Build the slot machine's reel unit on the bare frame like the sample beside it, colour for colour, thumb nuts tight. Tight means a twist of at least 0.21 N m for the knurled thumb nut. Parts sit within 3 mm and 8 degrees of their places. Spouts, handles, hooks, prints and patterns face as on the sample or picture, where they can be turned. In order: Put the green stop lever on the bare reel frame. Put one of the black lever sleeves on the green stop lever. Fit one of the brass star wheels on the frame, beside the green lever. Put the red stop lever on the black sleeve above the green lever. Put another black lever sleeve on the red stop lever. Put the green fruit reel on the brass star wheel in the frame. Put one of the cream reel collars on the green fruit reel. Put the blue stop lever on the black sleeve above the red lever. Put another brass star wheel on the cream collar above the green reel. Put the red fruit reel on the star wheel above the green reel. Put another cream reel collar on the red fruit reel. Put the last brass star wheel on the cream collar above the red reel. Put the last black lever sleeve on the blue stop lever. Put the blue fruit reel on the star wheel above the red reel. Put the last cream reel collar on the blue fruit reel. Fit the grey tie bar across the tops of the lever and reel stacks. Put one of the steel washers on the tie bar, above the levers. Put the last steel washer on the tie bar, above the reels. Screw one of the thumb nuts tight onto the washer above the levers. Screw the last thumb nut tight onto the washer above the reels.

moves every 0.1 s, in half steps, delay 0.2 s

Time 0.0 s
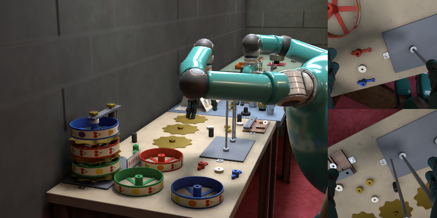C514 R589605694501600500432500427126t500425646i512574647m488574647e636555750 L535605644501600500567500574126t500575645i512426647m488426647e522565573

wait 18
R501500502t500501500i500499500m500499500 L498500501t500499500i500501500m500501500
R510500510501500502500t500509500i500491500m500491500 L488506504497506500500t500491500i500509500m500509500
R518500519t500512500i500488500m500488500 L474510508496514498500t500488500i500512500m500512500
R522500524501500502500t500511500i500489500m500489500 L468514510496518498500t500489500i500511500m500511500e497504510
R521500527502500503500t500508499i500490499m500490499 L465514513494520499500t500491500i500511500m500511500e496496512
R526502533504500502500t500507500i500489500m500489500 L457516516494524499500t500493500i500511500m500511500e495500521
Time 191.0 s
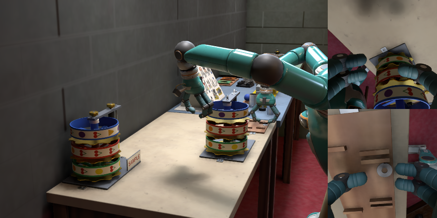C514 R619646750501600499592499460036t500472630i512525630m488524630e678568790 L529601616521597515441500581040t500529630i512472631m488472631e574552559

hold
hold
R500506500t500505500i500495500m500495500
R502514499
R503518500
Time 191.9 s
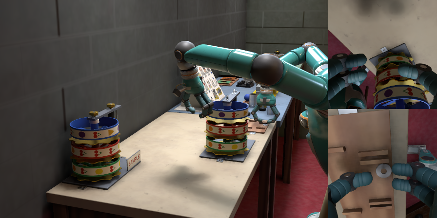C514 R620648750501600499592499460024t500478629i512520630m488520630e678568790 L529601616521597515441500581040t500529630i512472631m488472631e574552559

Rt500500501i500500501m500500501
hold
Rm500501501
hold
R497502500t500502499i500498499m500498499
R497504500t500501500i500499500m500499500
R497508500t500502499i500498499m500498499
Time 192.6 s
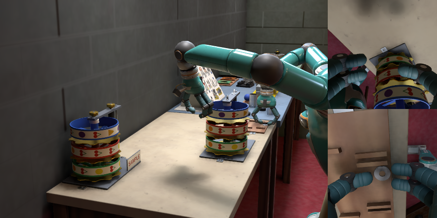C514 R620649750501600499592499460023t500479629i512520631m488519631e678568790 L529601616521597515441500581040t500529630i512472631m488472631e574552559

R499508498t500503499i500497499m500498499
Rt500501500i500499500m500500501
Rt500500501i500501501m500501501
Rm500501501
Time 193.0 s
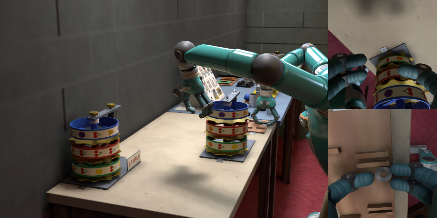C514 R619650750501600500592499460019t500481628i512517630m488517630e677569790 L529601616521597515441500581040t500529630i512472631m488472631e574552559

hold
Rt500503501i500497501m500497501
Rt500504501i500496501m500496501
Rt500505500
Rt500504500i500495500m500495500
Rt500501499i500499499m500499499
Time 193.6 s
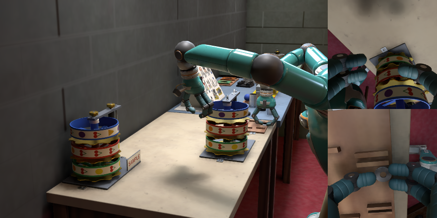C514 R620650750501600500592499460014t500484630i512515631m488515631e677569790 L529601616521597515441500581040t500529630i512472631m488472631e574552559

Rt500502498i500497498m500497498
hold
hold
Rm500498499
hold
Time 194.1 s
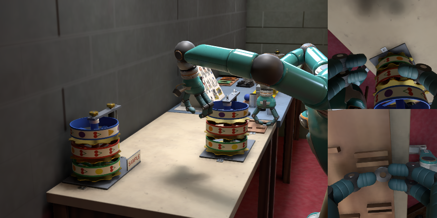C514 R620650750501600499592499460014t500483629i512515630m488515630e677569790 L529601616521597515441500581040t500529630i512472631m488472631e574552559

hold
R498490501500502500500
R497474495
R488452476500506500500e485482496
R481436455500512500500
R475424440500518500500
R473422434500520500500
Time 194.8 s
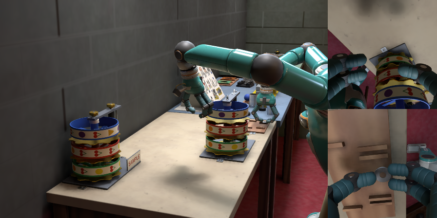C514 R618645748501600499591499458014t500483629i512515630m488515630e676567790 L529601616521597515441500581040t500529630i512472631m488472631e574552559

R472422432500518500500
R469422431500518500500
R468424430499520498500
R467428428499520498500e423460464
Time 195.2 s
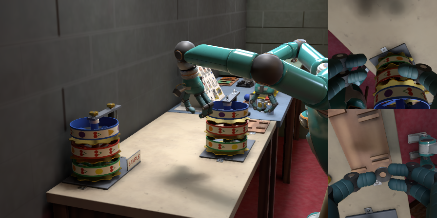C514 R612626732500600500583500445014t500483629i512515630m488515630e659561786 L529601616521597515441500581040t500529630i512472631m488472631e574552559

R464432425500520500500e423456456
R460436423500520500500e423458449
R455442419498520501500e424464444
R454448417498518501500e428464436
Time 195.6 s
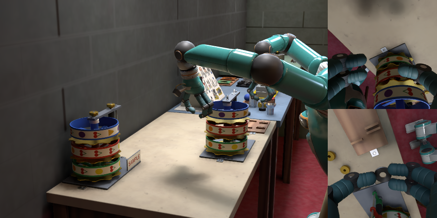C514 R604611717501600500574500433014t500483629i512515630m488515630e642552777 L529601616521597515441500581040t500529630i512472631m488472631e574552559

R453452416500518500500e432464431
R451454417500520500500e435466426
R450456415498520501500e442468421
R450458415498518501500e450470418
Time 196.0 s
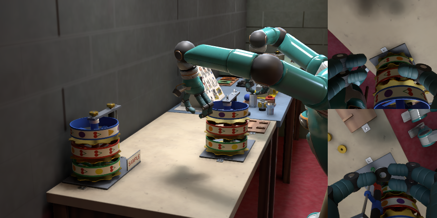C514 R594599699501600500564500423014t500483629i512515630m488515630e627544762 L529601616521597515441500581040t500529630i512472631m488472631e574552559

R448458416500518500500e453474413
R448458416500520500500e458478410
R444464417500520500500e463482406
R436474420500520503500e466490404
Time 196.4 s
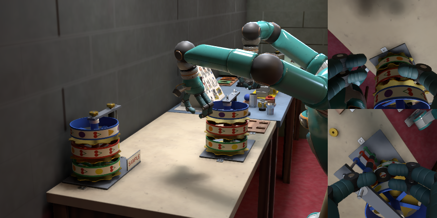C514 R583590681501600500552499415014t500483629i512515630m488515630e617539743 L529601616521597515441500581040t500529630i512472631m488472631e574552559

R427486427500522503500e466502404
R420500439498522501500e467514408
R430512459498516501500e474518428
R447518476501510502500
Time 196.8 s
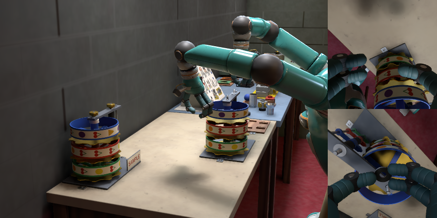C514 R569585664501600500538500407014t500483629i512515630m488515630e609539721 L529601616521597515441500581040t500529630i512472631m488472631e574552559

R471512491501506502500
hold
R498500501
R498500501498500501500
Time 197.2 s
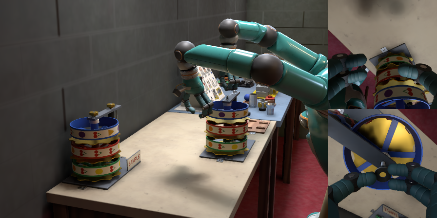C514 R559588659501600500531500405014t500483629i512515630m488515630e607541714 L528601616521597515441500581040t500529630i512472631m488472631e574552559

hold
R501504502498500501500
R503508500
R503510500500500503500
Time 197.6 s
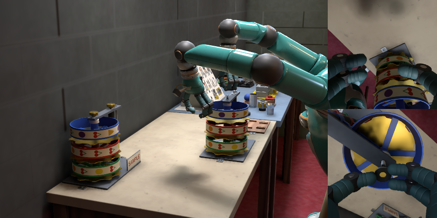C514 R559588659501600500531499405014t500483629i512515630m488515630e607542715 L529601616521597515441500581040t500529630i512472631m488472631e574552559

R500512500
R500512500498500501500
R502512499497500502500
R503512500
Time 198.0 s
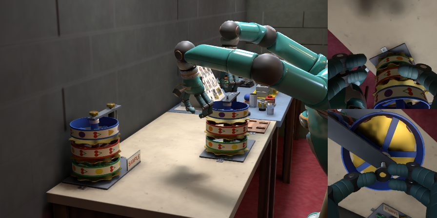C514 R560590659499600499531500405014t500483629i512515630m488515630e607542717 L529601616521597515441500581040t500529630i512472631m488472631e574552559

R501512502
R500512500
R499512498
R500508500
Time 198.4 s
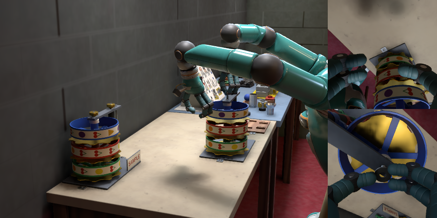C514 R560593659498600498531499405014t500483629i512515630m488515630e606543719 L529601616521597515441500581040t500529630i512472631m488472631e574552559

R500504500
hold
hold
R500508500
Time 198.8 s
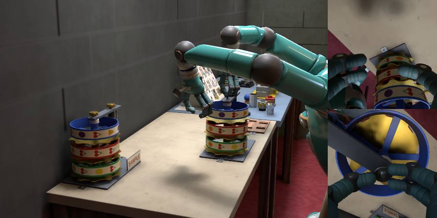C514 R560594659498600498531499405014t500483629i512515630m488515630e606544719 L529601616521597515441500581040t500529630i512472631m488472631e574552559

R500514500
R500516500500502500500
R500516500
hold
hold
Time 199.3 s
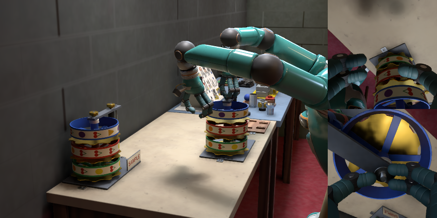C514 R560596659498600498531499405014t500483629i512515630m488515630e606545719 L529601616521597515441500581040t500529630i512472631m488472631e574552559

R500500500
hold
Ri500498499
Rt500501500i500499500m500499500
Rt500499500i500501500m500501500
Rt500497500i500502500m500502500
Rt500496500i500504500m500504500
Rt500495500i500505500m500505500
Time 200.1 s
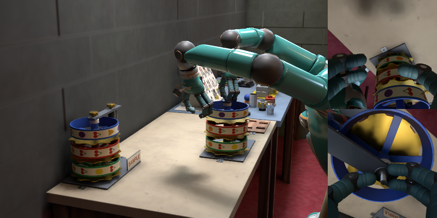C514 R560598659498600498530499405015t500483629i512515630m488515630e605545720 L529601616521597515441500581040t500529630i512472631m488472631e574552559

Rt500489501i500512500m500511500
Rt500489501i500510500m500510500
Rt500490501
Rt500493501
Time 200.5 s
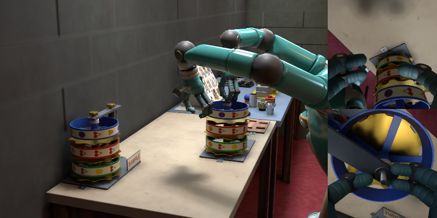C514 R560598659498600498530499405025t500478629i512520630m488521631e605545720 L529601616521597515441500581040t500529630i512472631m488472631e574552559

hold
hold
hold
hold
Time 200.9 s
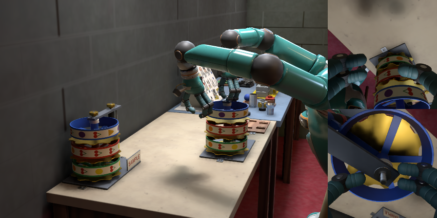C514 R560597659498600498530499405043t500468630i512528631m488528631e605545720 L529601616521597515441500581040t500529630i512472631m488472631e574552559

Rt500500501
Rt500501500
hold
Rt500501500
R500496500t500502500
R498474504500498500500e509482496
R495448513
R489432540500492500500
R481432567500486500500
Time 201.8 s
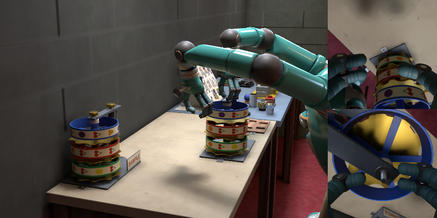C514 R559594660498600498531499405041t500470630i512528631m488528631e607542719 L528601616521597515441500581040t500529630i512472631m488472631e574552559

R483446590500482500500
R491468602502480499500e518494561
R502492606502480499500e521502575
R510510608502480499500e525510585
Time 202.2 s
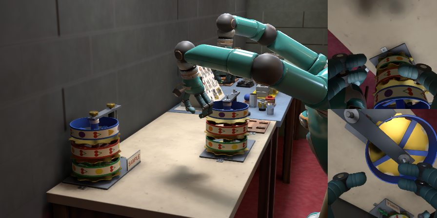C514 R557582672498600497539498408040t500470630i512528631m488528631e609540725 L529601616521597515441500581040t500529630i512472631m488472631e574552559

R514524607502480499500e529520590
R516530606502482499500e534520586
R519536604502482499500e536524582
R520540601502482499500e540528577
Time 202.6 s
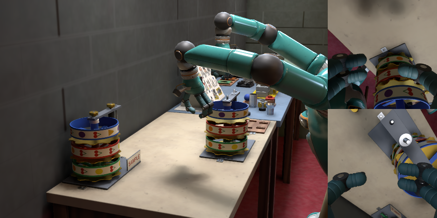C514 R559584698499600498554499416040t500470630i512528631m488528631e616543747 L529601616521597515441500581040t500529630i512472631m488472631e574552559

R519548597500482500500e541530572
R520556591502482499500
R523570582502480499500
R522580570502480499500
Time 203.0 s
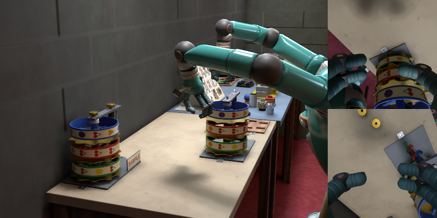C514 R563594720499600498565499424040t500470630i512528631m488528631e625550763 L529601616521597515441500581040t500529630i512472631m488472631e574552559

R521590558502482499500e532542546
R520596549500482500500e529538538
R520600542499482498500e526540533
R521602537500482500500e524542530
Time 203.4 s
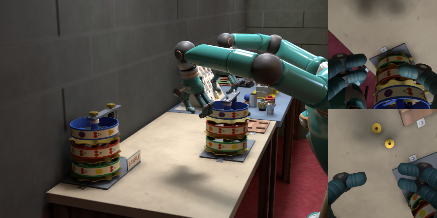C514 R568612734500600499575499434040t500470630i512528631m488528631e632559774 L529601616521597515441500581040t500529630i512472631m488472631e574552559

R520604535502482499500e520540525
R519598533502484499500
R517582527500486500500
R512560521500490500500
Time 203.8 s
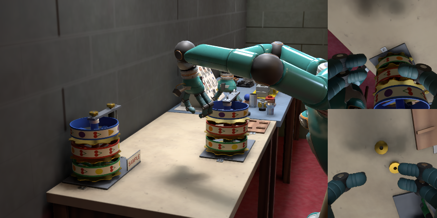C514 R572634742501600499583499445040t500470630i512528631m488528631e636568779 L529601616521597515441500581040t500529630i512472631m488472631e574552559

R506530513
R502510503500498500500
hold
hold
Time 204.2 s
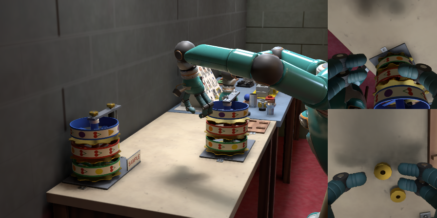C514 R574644746501600499587499450040t500470630i512528631m488528631e638572781 L529601616521597515441500581040t500529630i512472631m488472631e574552559

R495516493
R492534489
R495542489
R497536495501500502500
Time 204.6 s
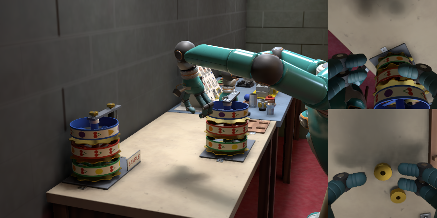C514 R574647745501600499587499451040t500470630i512528631m488528631e636573780 L529601616521597515441500581040t500529630i512472631m488472631e574552559

R499520498
hold
hold
Ri500501501
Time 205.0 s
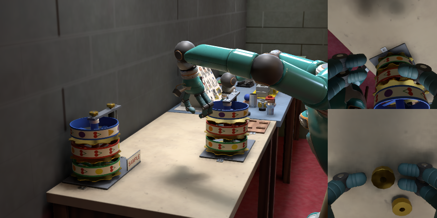C514 R573652744500600500587500451040t500470629i512528630m488528630e635576780 L529601616521597515441500581040t500529630i512472631m488472631e574552559

Rt500504500i500496501m500496501
Rt500505500
Ri500495500m500495500
Rt500503500i500495500m500495500
Rt500502500i500495500m500495500
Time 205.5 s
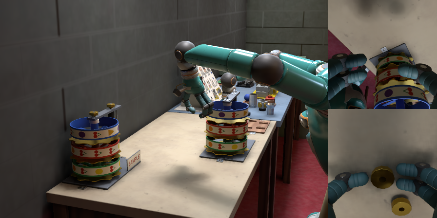C514 R573652744500600500587500451033t500474629i512524630m488525630e635576780 L529601616521597515441500581040t500529630i512472631m488472631e574552559

R501504502t500502500m500495500
Rt500503500i500496500m500496500
Rt500503500i500496500m500496500
Rt500504501i500496501m500496501
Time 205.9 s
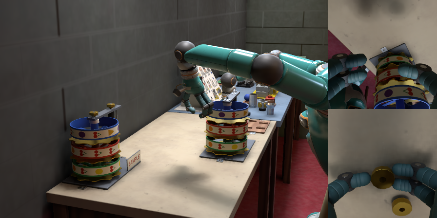C514 R573652744500600500587500451027t500476629i512520630m488520630e635576780 L529601616521597515441500581040t500529630i512472631m488472631e574552559

Rt500499501i500501501m500496501
Rm500496500
Rt500502499i500498499m500499499
Rt500506497i500495498m500498498
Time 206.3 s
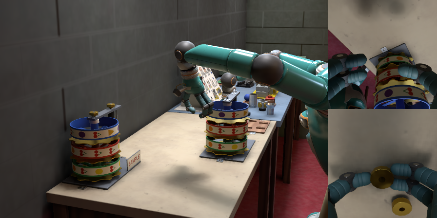C514 R573652744500600500587500451023t500477630i512519631m488516631e635576780 L529601616521597515441500581040t500529630i512472631m488472631e574552559

Rt500509496i500493497m500496497
Ri500494498
Ri500493498m500494498
hold
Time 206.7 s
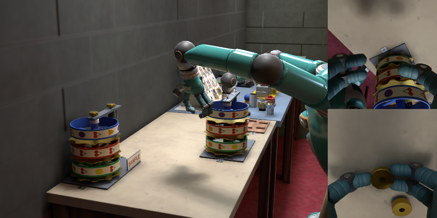C514 R573652744500600500587500451021t500479628i512518630m488516629e635576780 L529601616521597515441500581040t500529630i512472631m488472631e574552559

hold
R500474500500498500500
R500446497500492500500e504470499
R495418479500484500500t500506498i500494498m500496499e498456490
R496408459500478500500t500505498i500495498
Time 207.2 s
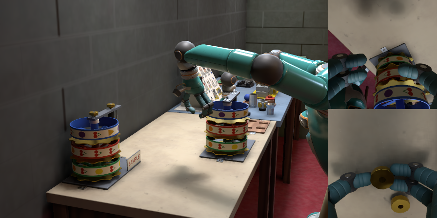C514 R573649744500600500588500452020t500479629i512518630m488516630e636575780 L528601616521597515441500581040t500529630i512472631m488472631e574552559

R494404446500476500500t500506498i500494498m500496498
R493406441500476500500t500507497i500493497m500495497
R492408440500478500500
R491410438500478500500e470460465
